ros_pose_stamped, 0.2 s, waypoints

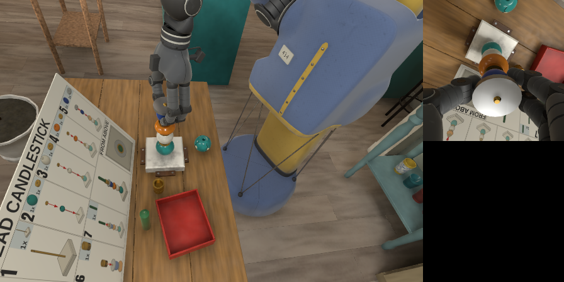R 663 11 207, 15 6 -99, -1 100 6, 33, tips 0 -28 176, 15 28 178, -15 28 178. Camera 862 399 663, -44 -44 -79, -82 54 16
pose: {position: {x: 0.6632, y: 0.0107, z: 0.2066}, orientation: {x: -0.003, y: 0.997, z: 0.031, w: 0.077}}
gripper: {position: 0.0333}
thumb: {thumb_x: 0.0000, thumb_y: -0.0280, thumb_z: 0.1761}
index: {index_x: 0.0152, index_y: 0.0277, index_z: 0.1781}
middle: {middle_x: -0.0152, middle_y: 0.0280, middle_z: 0.1782}

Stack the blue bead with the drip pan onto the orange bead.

pose: {position: {x: 0.6628, y: 0.0116, z: 0.1976}, orientation: {x: -0.003, y: 0.997, z: 0.030, w: 0.076}}
gripper: {position: 0.0189}
thumb: {thumb_x: 0.0000, thumb_y: -0.0172, thumb_z: 0.1729}
index: {index_x: 0.0152, index_y: 0.0199, index_z: 0.1762}
middle: {middle_x: -0.0152, middle_y: 0.0193, middle_z: 0.1761}
